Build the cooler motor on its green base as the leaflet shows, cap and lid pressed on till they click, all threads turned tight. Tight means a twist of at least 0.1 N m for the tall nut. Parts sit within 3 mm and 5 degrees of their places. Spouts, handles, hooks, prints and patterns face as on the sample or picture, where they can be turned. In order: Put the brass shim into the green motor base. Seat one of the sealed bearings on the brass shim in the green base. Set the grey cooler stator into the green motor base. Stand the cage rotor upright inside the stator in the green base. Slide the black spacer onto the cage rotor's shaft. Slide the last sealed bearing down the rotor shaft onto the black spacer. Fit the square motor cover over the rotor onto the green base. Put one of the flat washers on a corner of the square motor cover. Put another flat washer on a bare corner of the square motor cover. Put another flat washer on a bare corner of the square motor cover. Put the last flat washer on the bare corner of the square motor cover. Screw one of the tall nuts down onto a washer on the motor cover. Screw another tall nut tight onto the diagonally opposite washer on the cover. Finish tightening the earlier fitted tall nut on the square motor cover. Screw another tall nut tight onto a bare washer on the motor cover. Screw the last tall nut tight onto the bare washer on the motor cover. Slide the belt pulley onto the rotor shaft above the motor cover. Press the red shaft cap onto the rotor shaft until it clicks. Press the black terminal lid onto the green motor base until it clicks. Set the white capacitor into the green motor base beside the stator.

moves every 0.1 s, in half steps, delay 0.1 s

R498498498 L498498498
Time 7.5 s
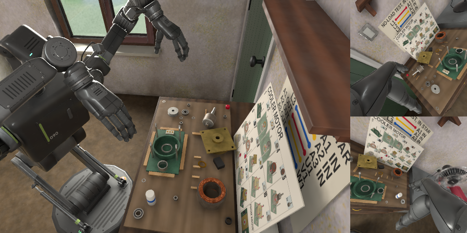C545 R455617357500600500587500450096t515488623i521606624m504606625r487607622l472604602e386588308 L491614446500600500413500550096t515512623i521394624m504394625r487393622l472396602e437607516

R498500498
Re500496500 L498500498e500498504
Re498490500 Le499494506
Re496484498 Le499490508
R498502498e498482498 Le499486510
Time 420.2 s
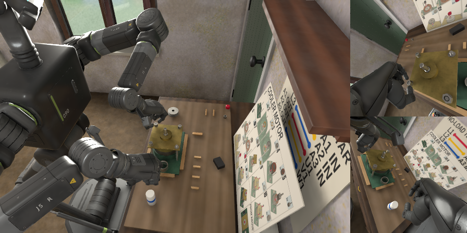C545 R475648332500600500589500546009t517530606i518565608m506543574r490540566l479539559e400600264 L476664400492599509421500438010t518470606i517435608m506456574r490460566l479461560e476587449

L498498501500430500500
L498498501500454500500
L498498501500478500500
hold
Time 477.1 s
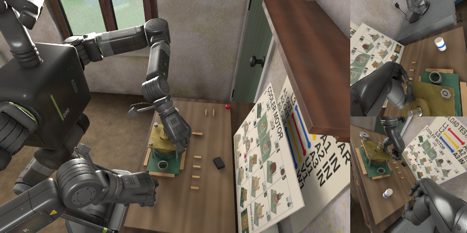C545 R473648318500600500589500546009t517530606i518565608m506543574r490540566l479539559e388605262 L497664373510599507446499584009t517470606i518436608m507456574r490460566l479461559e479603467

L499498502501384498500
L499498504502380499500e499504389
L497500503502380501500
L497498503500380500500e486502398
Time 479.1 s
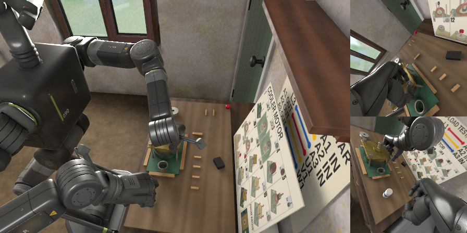C545 R473648318500600500589500546009t517530606i518565608m506543574r490540566l479539559e388605262 L496663373489599504470501405004t517468606i518442608m507456574r490460566l479461559e473602421

Lt500496498i500503497m500500499r500500499l500500499
Lt501493497i501505496m500500497r500500497l501500497
R498498501 Lt501493497i501506497
Lt501493498i502508497m500500497r500500497l501499497
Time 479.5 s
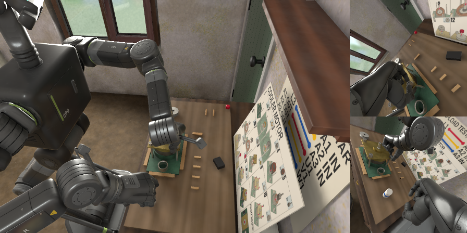C545 R473648318500600500589500546009t517530606i518565608m506543574r490540566l479539559e388605262 L496663373489599504470501405003t518467606i518442607m507456572r490460564l479461558e473602421

L499500504500518500500m500500497r500500497l501499497
L499500504500546500500m500500497e508498521
L499500502499578502500t500493497m500500497r500500497l500500498e517506542
L501502502499600502500m500500497r499500497l500500498
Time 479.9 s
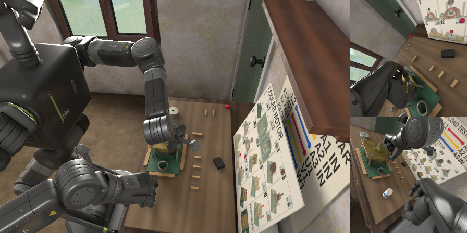C545 R473648318500600500589500546009t517530606i518565608m506543574r490540566l479539559e388605262 L496663373490599507451501413002t518467606i520443608m507456568r491460561l480460554e474602423

L502502501498614499500e522498573
L500500500498618499500m500500497r500499498l500499498
L500502500500620500500
L500502500500622500500
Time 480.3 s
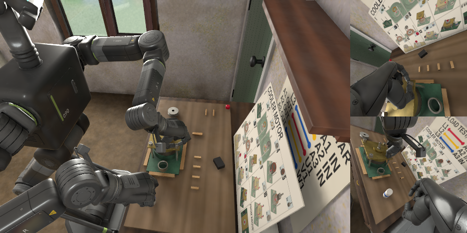C545 R473648318500600500589500546009t517530606i518565608m506543574r490540566l479539559e388605262 L497663373496599511405500470002t517466606i520443608m507456565r490459558l479460552e478601436

L498502499500620500500i500508495m500499498r499499499l500499499
L498502499500620500500
L498502501500618500500e496504597
L498500501500614500500t502494497r500499499
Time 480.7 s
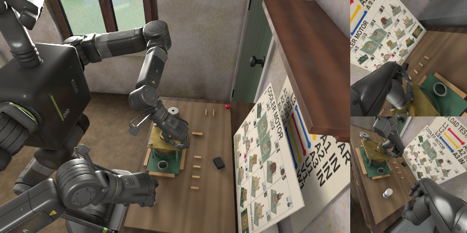C545 R473648318500600500589500546009t517530606i518565608m506543574r490540566l479539559e388606262 L497663373506599511413500550003t517466606i518442608m507455563r490458557l478459551e480600456

L498500501499606502500
L496502501499594502500
L496500501498584501500
L496500501498580499500
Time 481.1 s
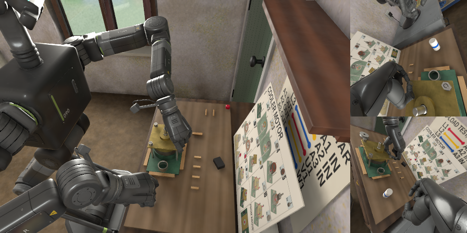C545 R473648318500600500589500546009t517530606i518565608m506543574r490540566l479539559e388606262 L497663372511599505465499594003t518466606i518442608m507455562r490458556l478458551e478602470

L496500501498578499500
L495500503498578499500
L495500503500580500500
L495502503500592500500
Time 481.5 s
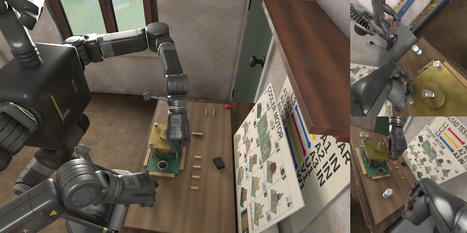C545 R473648318500600500589500546009t517530606i518565608m506543574r490540566l479539559e388606262 L497663372512599498517500598003t518466606i518442608m507455562r490458556l478458551e479608472

L495502503500600500500
L494502505500610500500
L494502505502614501500
L494500505502602501500e501500396
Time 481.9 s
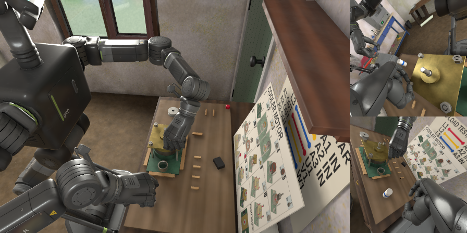C545 R473648318500600500589500546009t517530606i518565608m506543574r490540566l479539559e388606262 L497663372509599491570500572003t518466606i518442608m507455562r490458556l478458551e480617461

L494500505502582501500
L494500505500550500500
L496500505
hold
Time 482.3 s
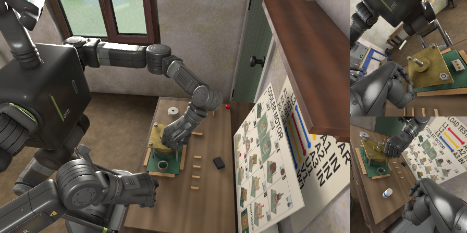C545 R473649318500600500589500546009t517530606i518565608m506543574r490540566l479539559e388606262 L496663371502599487598501522003t518467606i518443608m507455562r490458556l478458551e480617444

hold
hold
Lt500496498i501504498
Lt500500501i500501500
Lt500501500i500499500
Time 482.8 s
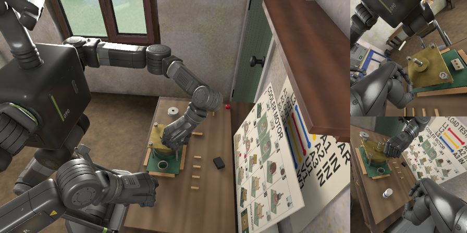C545 R473648318500600500589500546009t517530606i518565608m506543574r490540566l479539559e388606262 L496663371502599487598501521003t518467606i518443608m507455562r490458556l478458551e480617444

Lt500502500i499498500
Lt501503500i500497500
Lt500504501i499497500
Lt500505501i499497500
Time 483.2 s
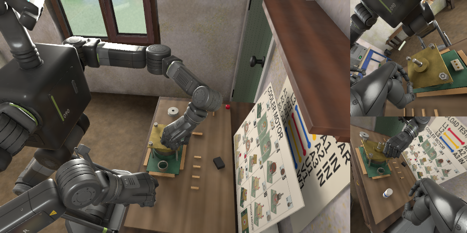C545 R473648318500600500589500546009t517530606i518565608m506543574r490540566l479539559e388606262 L496664372502599488598500521007t518469607i518440608m507455562r490458556l478458551e480617444

Lt500501500i500496500m500501503r500501502l500501501
Lt500499499m500501506r500501504l500501503
Ll501503504
Lm500500506r500501506l501501505
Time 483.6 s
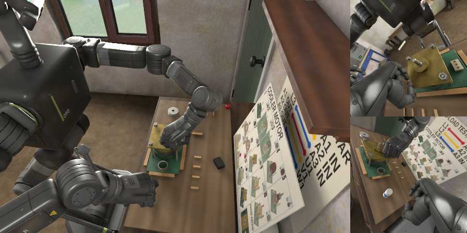C545 R473648318500600500589500546009t517530606i518565608m506543574r490540566l479539559e388606262 L496664372502599488598500521010t518471607i518436608m507456567r490459559l478459553e480617444

Lm499500506
L499498502500488500500r500501505l500501503
L499498502500468500500m500500503r500500502l500500502
L499498502500442500500r500500502l500500502e503500559
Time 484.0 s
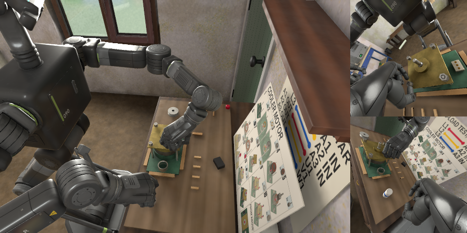C545 R473648318500600500589500546009t517530606i518565608m506543574r490540566l479539559e388606262 L496664372503599488596500526010t518471607i518436608m506456573r490460565l479461558e480617444

L499498502500424500500m500500501
L499496502500414500500
L499498502498408499500e497488582
L499498502498408499500
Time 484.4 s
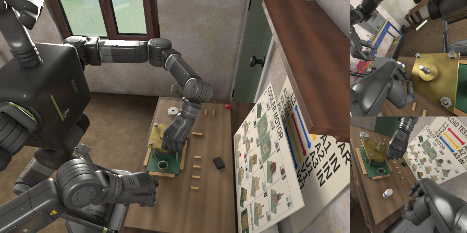C545 R473648318500600500589500546009t517530606i518565608m506543574r490540566l479539559e388605262 L497664372508599492576500565010t518471606i518436608m506456574r490460566l479461559e480618458

L499498502498408499500
L499496502498410499500
L499496502498414499500e493438525
L499496504499418502500
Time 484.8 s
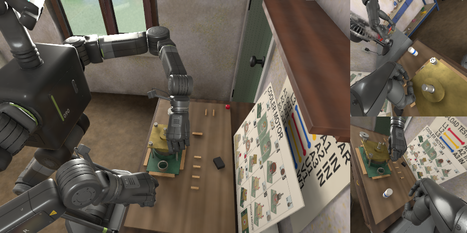C545 R473648318500600500589500546009t517530606i518565608m506543574r490540566l479539559e388606262 L497664372512599498523499597010t518471606i518436608m506456574r490460566l479461559e479611471

L499498504499420502500e498470501
L499498504500422500500
L499498502498418499500
L501496502499412498500
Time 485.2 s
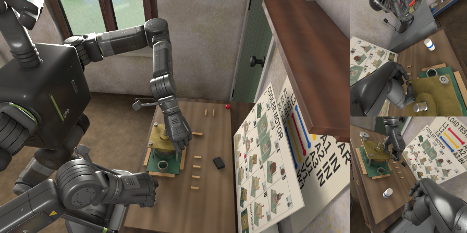C545 R473649318500600500589500546009t517530606i518565608m506543574r490540566l479539559e388606262 L497664373511599504469499595010t518471606i518436608m506456574r490460566l479461559e478604471

L499498502500408500500
L499496502500408500500
L499496504500408500500
L498498506500406500500
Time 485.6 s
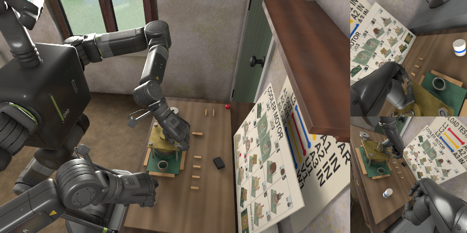C545 R473648318500600500589500546009t517530606i518565608m506543574r490540566l479539559e388606262 L497664373506599510416500554010t518471606i518436608m506456574r490460566l479461559e480603462

L498498506500408500500e500498416
L497500503502408501500e494488413
L497498503502406501500
L495498503502408501500e488502419
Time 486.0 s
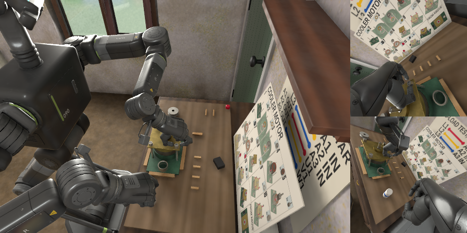C545 R473648318500600500589500546009t517530606i518565608m506543574r490540566l479539559e388606262 L497664374499599512400500494010t518471606i518436608m506456574r490460566l479461559e480602447

L495498503500408500500e487508425
L495498503500408500500
L495500503500408500500e485518439
L495498503502410501500e480500440
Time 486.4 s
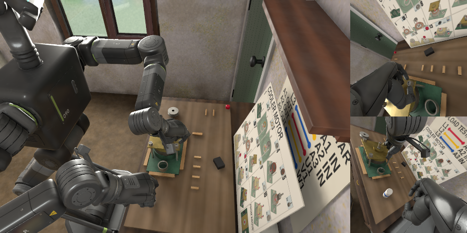C545 R473649318500600500589500546009t517530606i518565608m506543574r490540566l479539559e388606262 L496664374493599509419500442010t518471606i518436608m506456574r490460566l479461559e478604433

L498498501502418501500e478484448
L498496501500434500500e481478457
L498498501501460498500
L498498501501482498500
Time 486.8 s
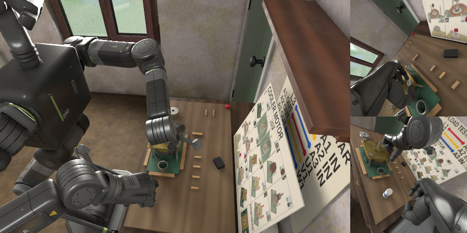C545 R473648318500600500589500546009t517530606i518565608m506543574r490540566l479539559e388605262 L495664373488599505462500407010t518471606i518436608m506456574r490460566l479461559e474602423

hold
L499498504
hold
Lt499495500i500505500
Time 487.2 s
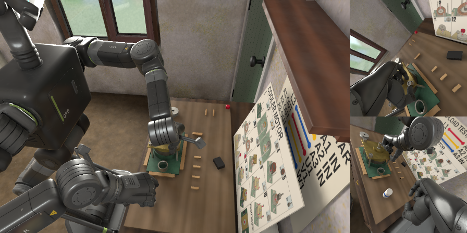C545 R473648318500600500589500546009t517530606i518565608m506543574r490540566l479539559e388606262 L495664373489599504470501405010t518471606i518436608m506456574r490460566l479461559e473602421

hold
Li501506500
Lt500502500i500506500
Li500506500
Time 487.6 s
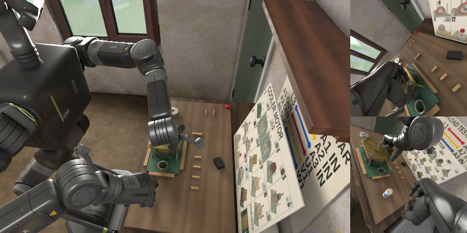C545 R473648318500600500589500546009t517530606i518565608m506543574r490540566l479539559e388606262 L495664373489599504470501405004t517467607i519441609m506456574r490460566l479461559e473602421

Lt500499499i500503498
Lt502487493i503512491m500500498r500500498l500500499
Lt503477487i505519485m500500497r500500497l501500497
Lt504474483i506522482m500500497
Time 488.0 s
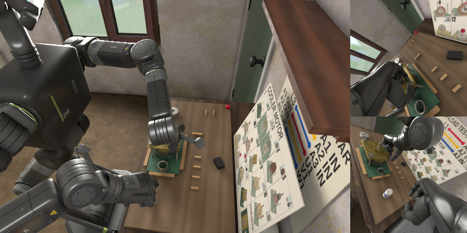C545 R473648318500600500589500546009t517530606i518565608m506543574r490540566l479539559e388606262 L495664373489599504470501405003t517468606i519444608m506456574r490460566l478461559e473602421

Lm500500497r500500497
Lt504473482i506525480m500500497r500500497l501499498
Lm500500497l500500498
L499500504499508502500m500500497r500500497l500500498
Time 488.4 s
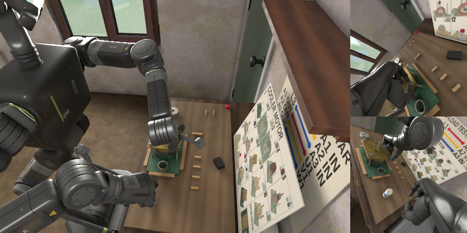C545 R473648318500600500589500546009t517530606i518565608m506543574r490540566l479539559e388606262 L495663373489599504470501405002t518466607i518443608m506456569r490460561l479460555e473602421

L499500504499528502500t503474481m500500497l500500498e505502512
L501500504500550500500
L501500504500570500500m500500497r500499497l500499498e514504537
L501500504500584500500
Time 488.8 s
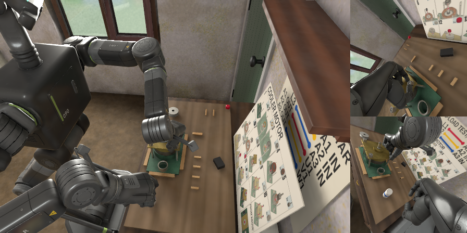C545 R473648318500600500589500546009t517530606i518565608m506543574r490540566l479539559e388605262 L495663373490599507449500414001t518466607i518443609m506456566r490460559l479460553e474602424

L501500504500590500500e518502553
L501500502500590500500m500499498r499499499l500499499
L501500502500588500500
L501500502500588500500
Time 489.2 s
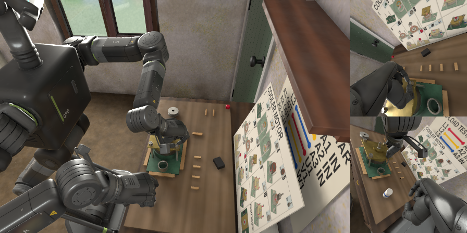C545 R473648318500600500589500546009t517530606i518565608m506543574r490540566l479539559e388606262 L496663374494599511412500452001t518466607i518443609m506456564r490459557l478459552e478601434

L501500502499590502500r500498499
L502500501499590502500
L500500500498588499500
L500500500498590499500
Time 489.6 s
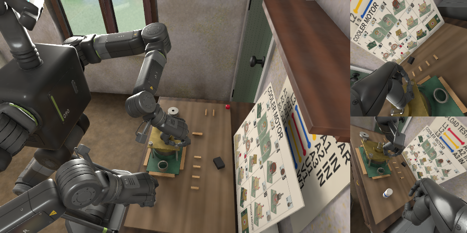C545 R473648318500600500589500546009t517530606i518565608m506543574r490540566l479539559e388606262 L497663374502599512402500519002t518466607i518443609m506455562r490457556l478459551e480600449

L498500499500590500500
L498500499499588502500e494504569
L498502499499588502500
L498502499499588502500
